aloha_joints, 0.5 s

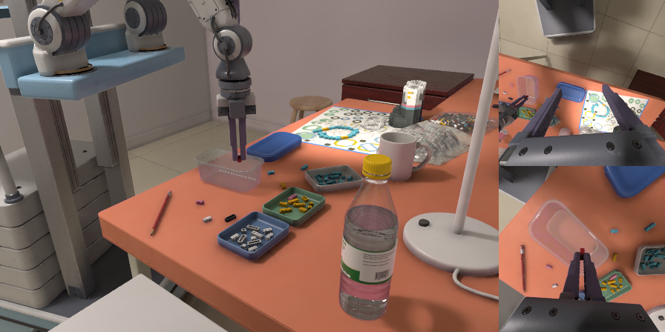R joints 2 46 103 0 31 65, 722 -201 828, 1 0 -100, 92 40 0, 7. L joints -13 4 117 0 59 13, 597 110 1062, 0 0 -100, 0 100 0, 80. Torso joints 701. Camera 1021 -972 1173, -31 86 -41, 95 32 -4
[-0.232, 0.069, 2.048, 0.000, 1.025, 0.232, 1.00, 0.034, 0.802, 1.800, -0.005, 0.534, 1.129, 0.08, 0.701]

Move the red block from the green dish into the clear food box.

[-0.232, 0.068, 2.049, 0.000, 1.025, 0.232, 1.00, 0.034, 0.937, 1.777, -0.007, 0.422, 1.131, 0.05, 0.701]
